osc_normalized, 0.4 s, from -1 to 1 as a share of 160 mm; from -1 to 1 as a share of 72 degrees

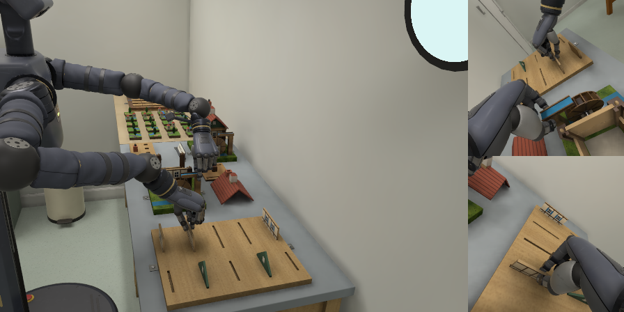R 435 -424 914, 6 0 -100, 98 -17 6, 0, tips 15 35 125, 17 51 125, 6 44 69, -10 41 61, -21 41 55. L 523 -219 961, -7 -3 -100, 7 100 -4, 6, tips 15 -32 125, 16 -62 126, 7 -44 68, -10 -41 61, -22 -40 55. Base. Camera 163 -1264 1499, 39 84 -39, 92 -39 6

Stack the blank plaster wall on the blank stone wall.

[0.023, 0.079, 0.170, 0.000, 0.001, 0.102, 1.00, 0.000, 0.000, 0.000, 0.000, 0.000, 0.000, 0.000, 0.000, 0.000, 0.000, 0.000, 0.000, 0.000, 0.000, 0.000, -0.005, -0.001, 0.097, 0.000, 0.000, 0.000, 0.64, -0.001, 0.057, 0.001, 0.000, -0.056, 0.001, 0.000, 0.000, 0.014, 0.000, 0.001, 0.013, -0.002, 0.000, 0.013, 0.000, 0.000, 0.000]
